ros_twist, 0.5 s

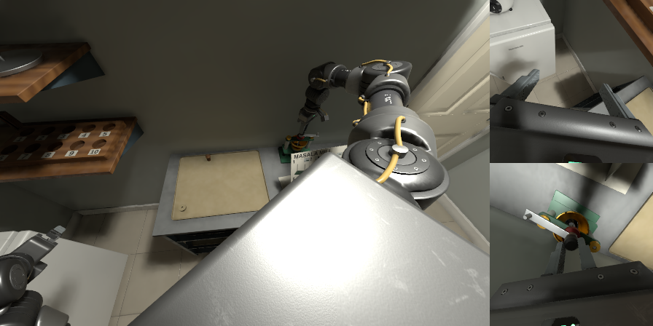R 399 -703 223, 1 -1 -100, -6 100 -1, 24. L 509 328 337, 69 21 -69, 29 -96 0, 110. Base. Head -41 54. Camera 101 -41 813, 45 -39 -80, -65 -76 0

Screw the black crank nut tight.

right_twist: {linear: {x: -0.001, y: 0.001, z: 0.001}, angular: {x: 0.00, y: 0.00, z: -2.07}}
right_gripper: {position: 0.019}
left_twist: {linear: {x: 0.001, y: -0.001, z: 0.001}, angular: {x: 0.00, y: 0.00, z: 0.00}}
left_gripper: {position: 0.110}
cmd_vel: {linear: {x: 0.000, y: 0.000}, angular: {z: 0.000}}
head: {pan: 0.00, tilt: 0.00}
